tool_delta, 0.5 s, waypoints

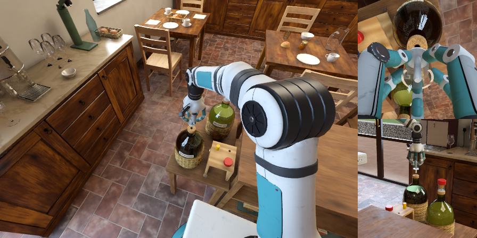R 70 622 522, 0 100 0, 1 0 100, 35, tips 0 -26 145, 25 -8 145, 15 20 145, -14 20 145, -24 -7 145. Camera 1040, 0 77 64, 100 0 0

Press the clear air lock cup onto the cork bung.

R500500509500500500485t500520489i471508482m484476484r518478483l527506484
